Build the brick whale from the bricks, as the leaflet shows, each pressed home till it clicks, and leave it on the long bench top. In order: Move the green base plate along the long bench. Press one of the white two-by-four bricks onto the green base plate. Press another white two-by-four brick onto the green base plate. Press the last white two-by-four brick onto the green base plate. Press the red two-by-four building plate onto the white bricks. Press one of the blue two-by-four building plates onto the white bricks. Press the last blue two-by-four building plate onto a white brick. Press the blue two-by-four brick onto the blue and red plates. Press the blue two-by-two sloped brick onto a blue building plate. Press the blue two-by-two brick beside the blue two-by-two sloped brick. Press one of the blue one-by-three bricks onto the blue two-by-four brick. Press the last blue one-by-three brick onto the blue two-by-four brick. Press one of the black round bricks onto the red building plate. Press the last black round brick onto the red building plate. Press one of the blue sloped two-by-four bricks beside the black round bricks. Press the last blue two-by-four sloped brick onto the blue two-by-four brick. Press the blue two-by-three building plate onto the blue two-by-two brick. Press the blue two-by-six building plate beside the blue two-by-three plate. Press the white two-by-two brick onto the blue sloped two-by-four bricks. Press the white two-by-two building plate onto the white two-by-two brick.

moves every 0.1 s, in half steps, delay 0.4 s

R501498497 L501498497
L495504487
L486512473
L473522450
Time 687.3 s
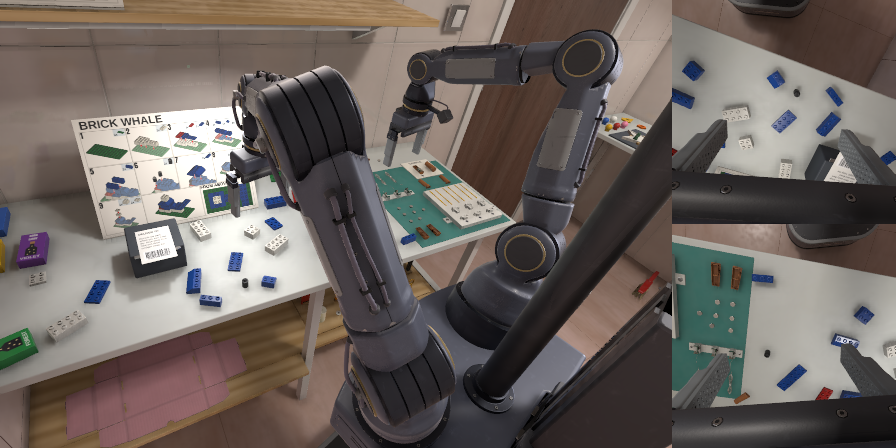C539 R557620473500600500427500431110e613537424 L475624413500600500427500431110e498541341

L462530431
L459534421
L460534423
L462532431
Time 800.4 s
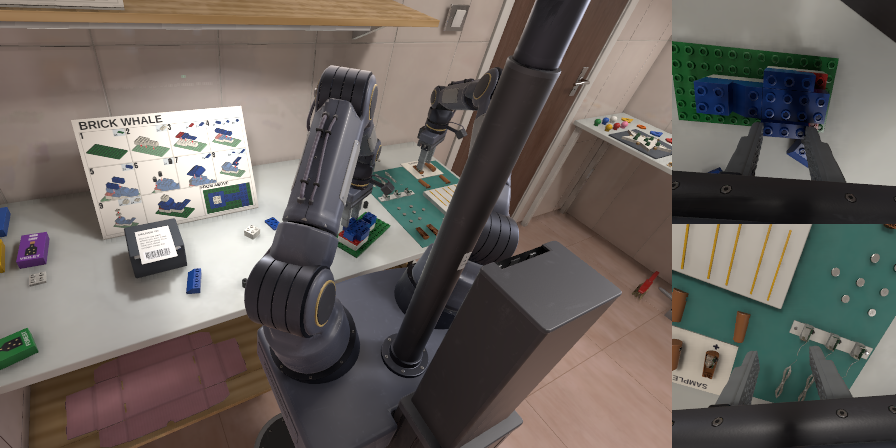C539 R594658536500600500441500419049e599567463 L531672466500600500442500418040e511561411

L499514496
L499514496
hold
hold
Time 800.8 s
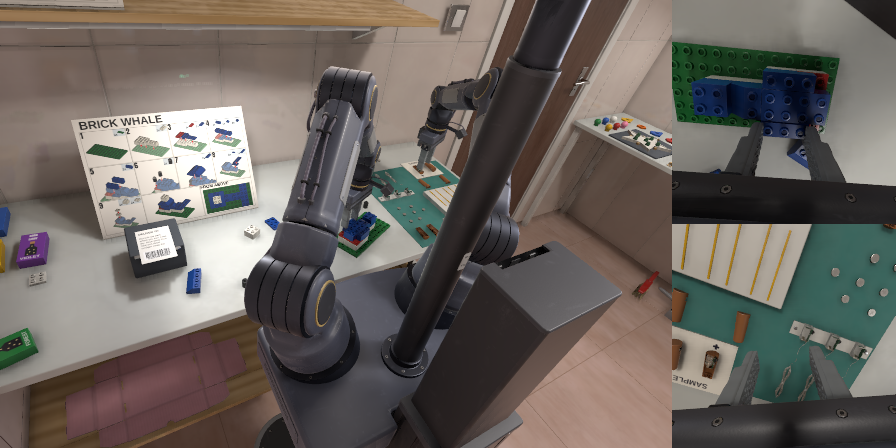C539 R594658535500600500441500419049e599567464 L531673466500600500442500418040e511561411

L499506496500500500510
L499498496500500500509
L499496496
R499494496
L501494497
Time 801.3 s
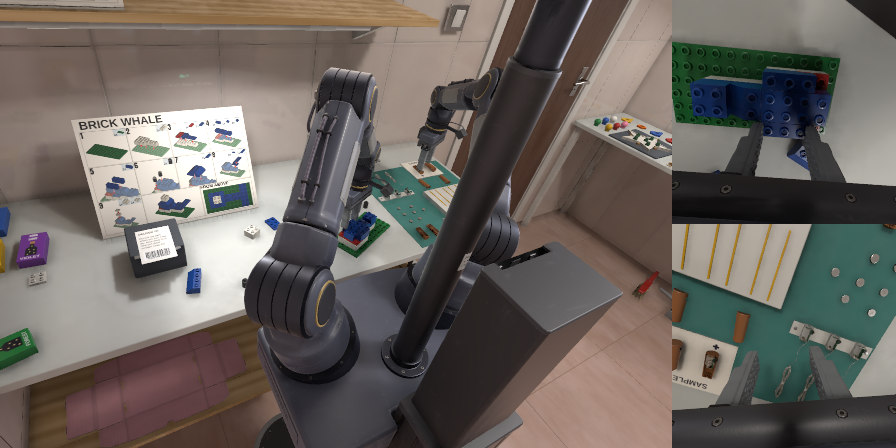C539 R594658535500600500441500419049e599567464 L531673466500600500442500418040e511561411

L499492498
L496478495
L487464488500500500464
L470462470
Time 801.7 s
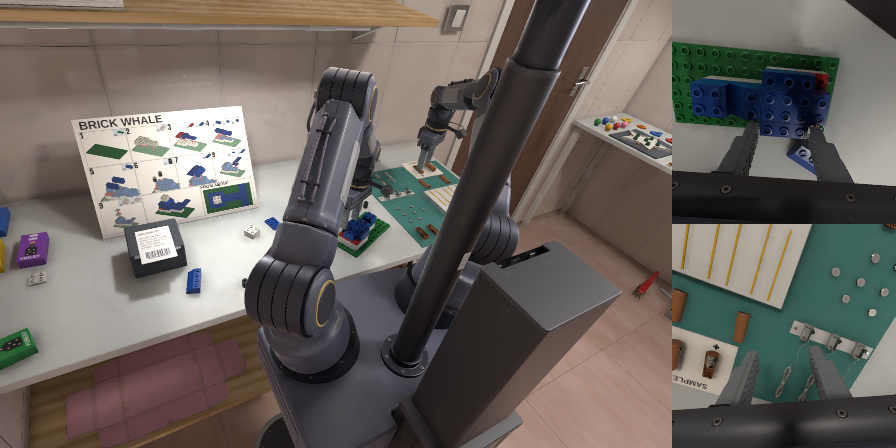C539 R594658536500600500441500419049e599567463 L531673466500600500442500418049e511561411

L450474454
L424492438500498500500e447462470
L412508426500496500500
L402516416500496500500
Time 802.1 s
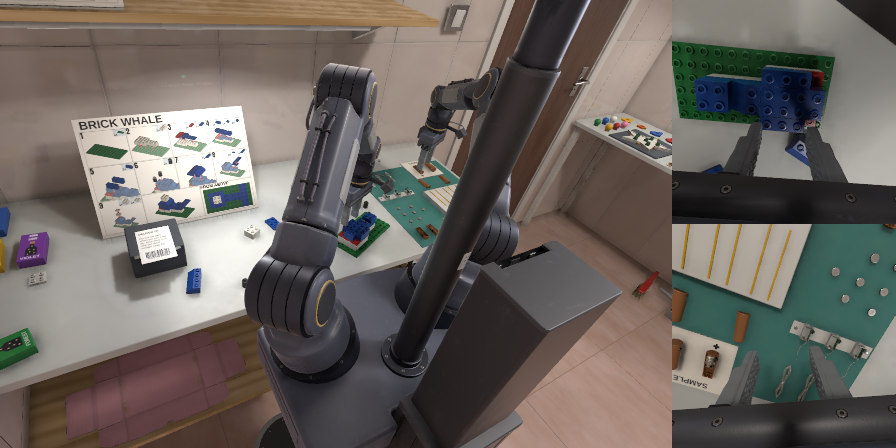C539 R594658536500600500441500419049e599567463 L529667465500600500442500418028e509556407

L404518416500496500500
L402518418
L402518418500496500500
L402518418
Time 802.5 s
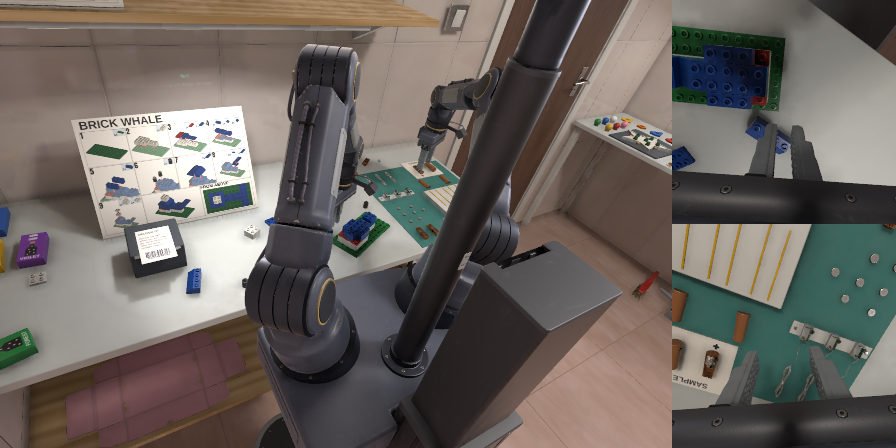C539 R593658535500600500441500419049e599567463 L513667451500600500443500418013e497548400

L404518418498496501500
L407518419
L417516428500498500500
L426514435
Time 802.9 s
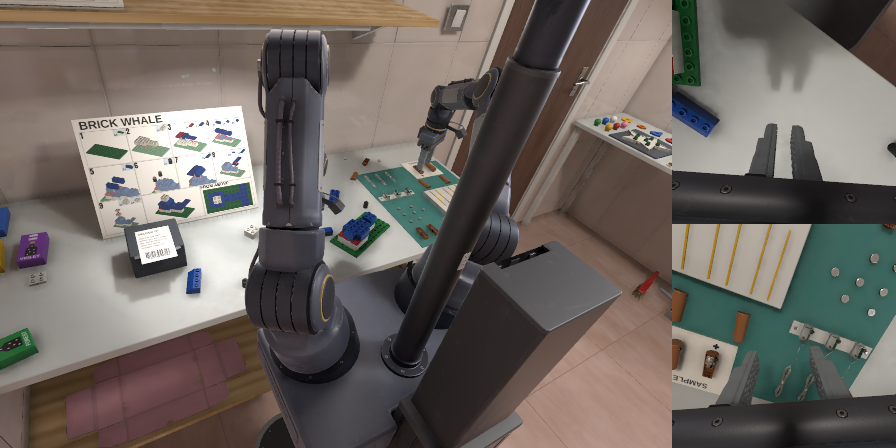C539 R594658535500600500441500419049e599567464 L493671435500600501446501416013e485544394

L439512448501498502500
L455508463
L469504473
L482502485
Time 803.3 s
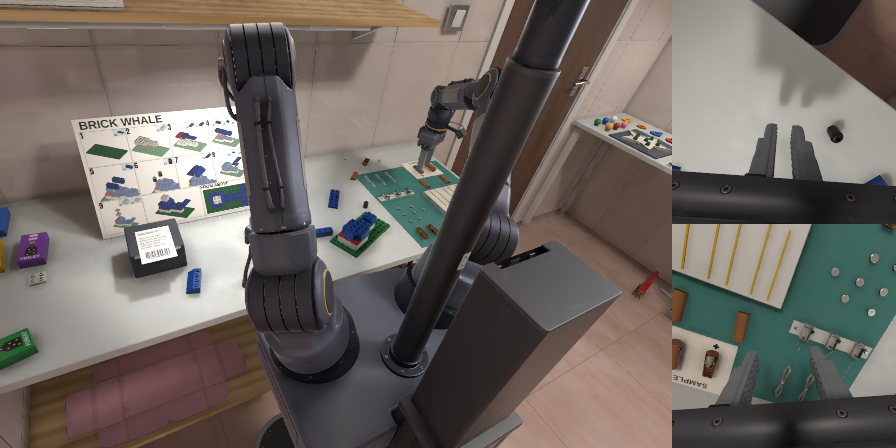C539 R594658535500600500441500419049e599567464 L473675417501600500447501415013e473543388

L493502492
hold
hold
hold
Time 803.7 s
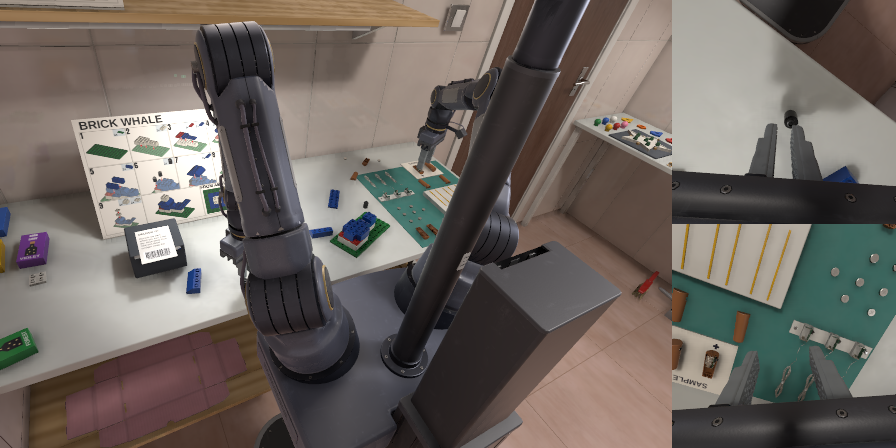C539 R594658535500600500441500419049e599567464 L466676412500600501448500415013e469544385

L501506496
L501514496
L501520497
L500518500
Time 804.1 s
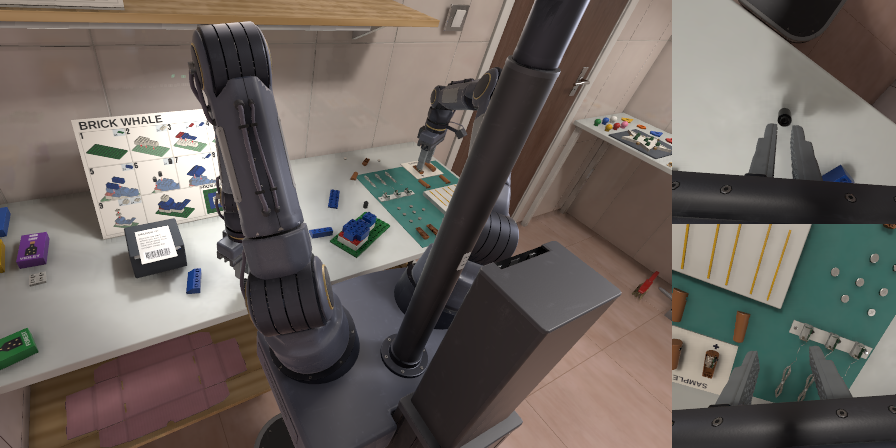C539 R594658535500600500441500419049e599567464 L466677411500600500448500415013e469544386

L499512498
L499506498
hold
L499502498500500500487
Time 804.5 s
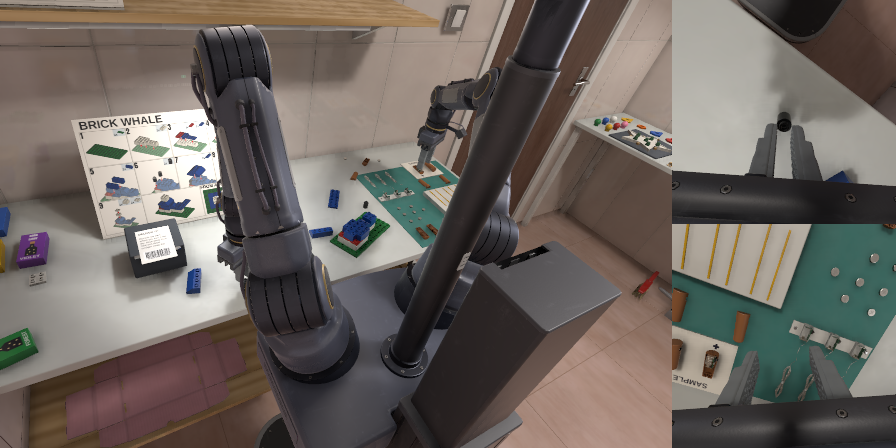C539 R594658535500600500441500419049e599567464 L466680411500600500448500415013e469546389

hold
hold
hold
hold
hold
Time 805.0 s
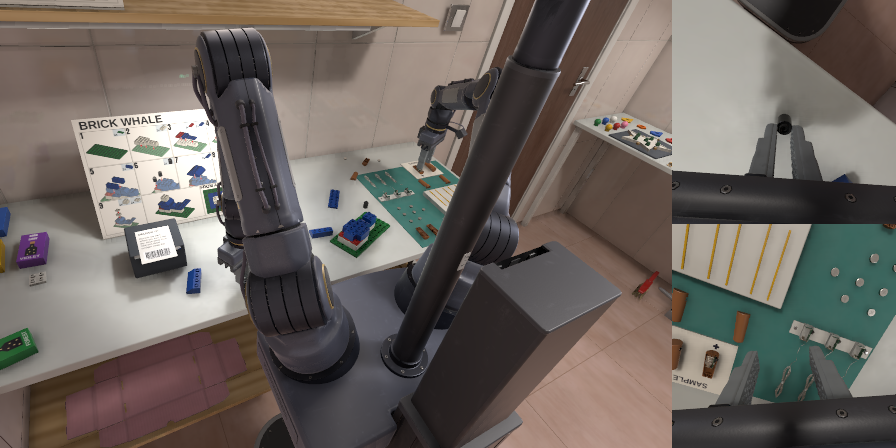C539 R594658535500600500441500419049e599567464 L466681411500600500448500415013e469547390

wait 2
L499486498
L502466499500498500500
L513450508500494500500
L531444521500488500500
L556450544500480500500
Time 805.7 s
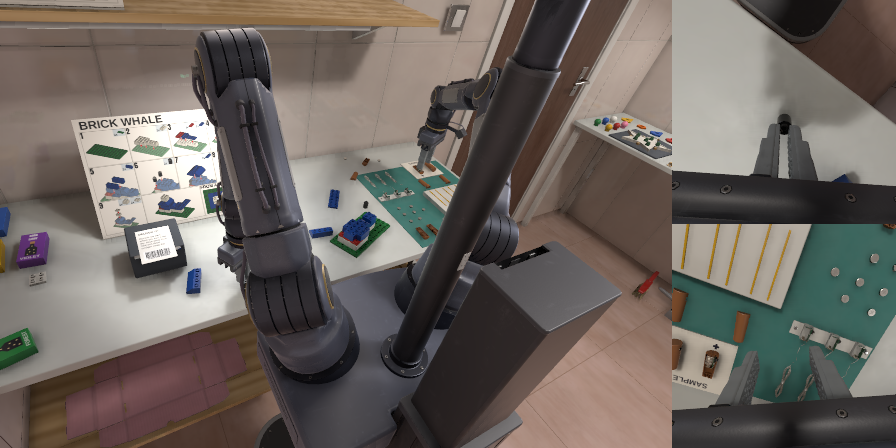C539 R594658535500600500441500419049e599567464 L466681411500600500448500415008e469546389

L580464563500474500500
L592474573500470500500e561500529
L597478575499468498500
L601480579501464497500
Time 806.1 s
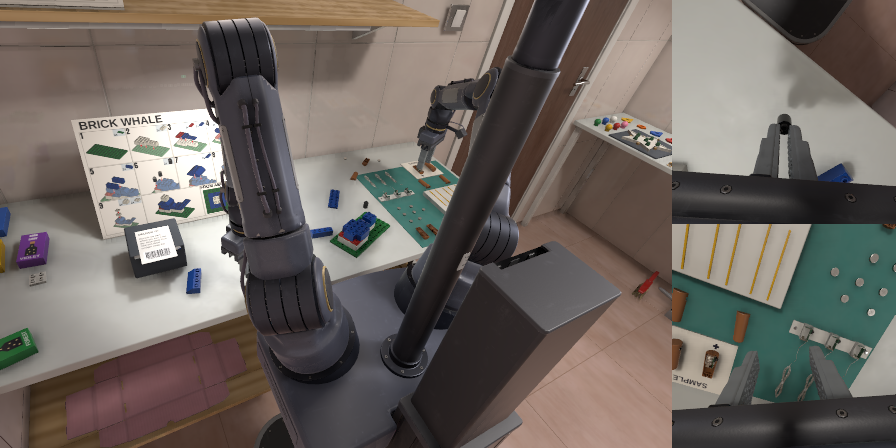C539 R594658535500600500441500419049e599567463 L472669416500600500455500411008e476540382

L600480577502462499500
L601480579502462499500
L598480577502466499500
L592484573502468499500
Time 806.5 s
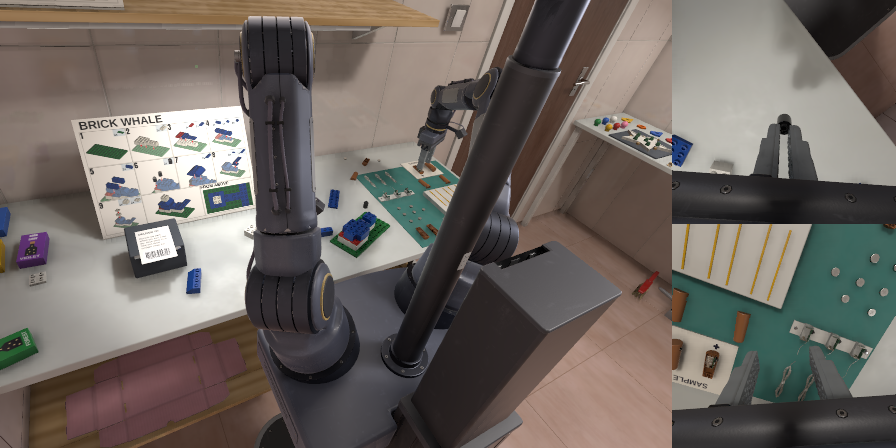C539 R594658536500600500441500419049e599567464 L492665432500600499477499403008e490541389

L583490564500474500500
L571502555500480500500
L554514542502486499500
L530522523502490499500
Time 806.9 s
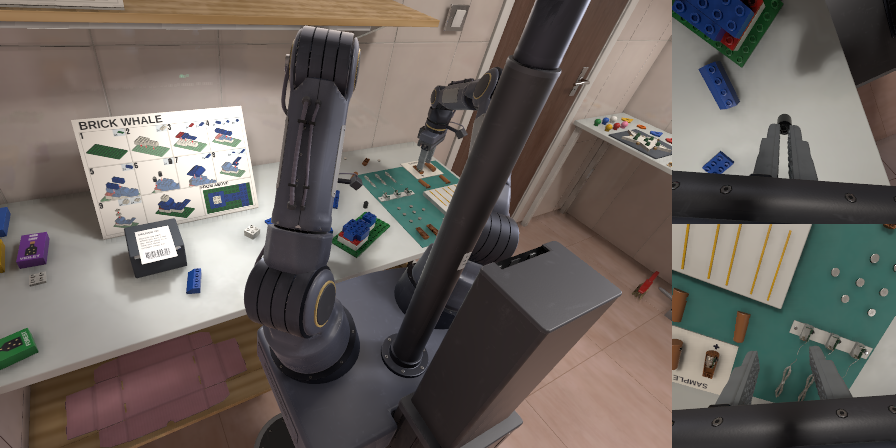C539 R594658536500600500441500419049e599567463 L512661449500600500503500400008e506545395

L514524510502494499500
L503518501
hold
L499502496
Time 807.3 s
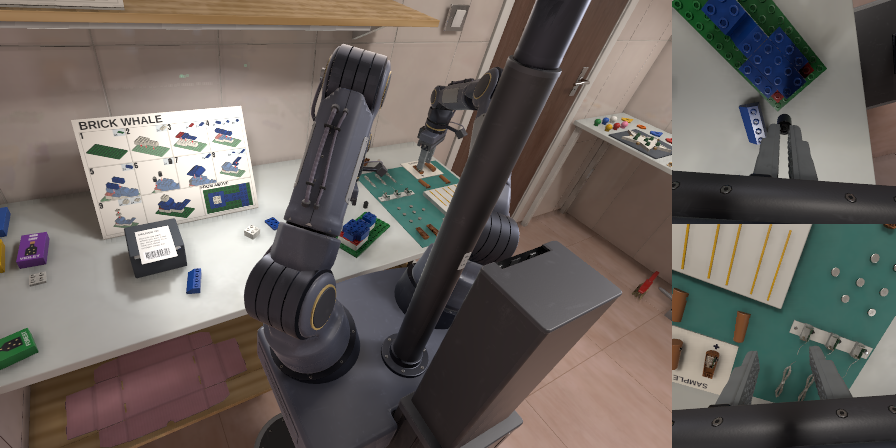C539 R594658536500600500441500419049e599567463 L524662458499600500514500401008e515552401

hold
hold
L499498498
hold
